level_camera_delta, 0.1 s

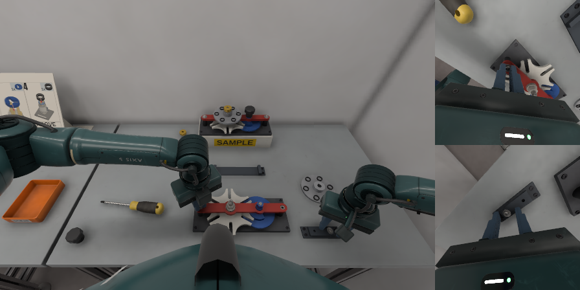R 307 539 211, 1 100 -2, -89 1 45, 33. L -49 498 259, 0 100 1, 86 0 50, 10. Base. Head 0 46. Camera 566, 0 72 70, 100 0 0

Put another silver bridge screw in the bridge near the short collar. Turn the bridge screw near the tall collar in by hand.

R498489501500500501500 L500500500500500500490 B500500500 E500500
